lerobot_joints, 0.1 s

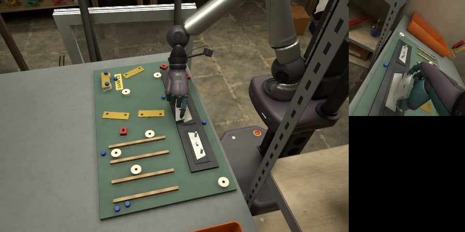R joints 50 28 52 102 18 54 -91, 480 44 60, 1 0 -100, 22 98 0, 49, tips 14 4 124, 15 90 125, 6 45 62, -10 43 56, -22 42 51. Torso joints 508. Base. Camera 655 669 737, -15 -65 -75, -97 23 1
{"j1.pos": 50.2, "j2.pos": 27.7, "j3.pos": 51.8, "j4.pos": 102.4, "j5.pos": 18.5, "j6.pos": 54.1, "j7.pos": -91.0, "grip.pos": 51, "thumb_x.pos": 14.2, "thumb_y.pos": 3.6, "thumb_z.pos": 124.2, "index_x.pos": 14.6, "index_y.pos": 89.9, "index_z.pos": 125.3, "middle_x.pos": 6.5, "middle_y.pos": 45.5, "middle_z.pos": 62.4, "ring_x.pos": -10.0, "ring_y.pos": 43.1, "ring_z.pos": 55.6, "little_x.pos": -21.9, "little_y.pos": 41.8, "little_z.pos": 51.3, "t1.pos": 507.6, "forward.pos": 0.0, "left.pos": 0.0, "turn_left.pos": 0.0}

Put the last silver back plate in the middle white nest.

{"j1.pos": 51.7, "j2.pos": 29.1, "j3.pos": 53.5, "j4.pos": 101.8, "j5.pos": 16.0, "j6.pos": 60.4, "j7.pos": -97.9, "grip.pos": 35, "thumb_x.pos": 14.0, "thumb_y.pos": 13.5, "thumb_z.pos": 124.4, "index_x.pos": 15.1, "index_y.pos": 80.3, "index_z.pos": 125.6, "middle_x.pos": 6.5, "middle_y.pos": 45.5, "middle_z.pos": 62.4, "ring_x.pos": -10.1, "ring_y.pos": 43.5, "ring_z.pos": 55.4, "little_x.pos": -21.5, "little_y.pos": 41.7, "little_z.pos": 51.3, "t1.pos": 507.6, "forward.pos": 0.0, "left.pos": 0.0, "turn_left.pos": 0.0}
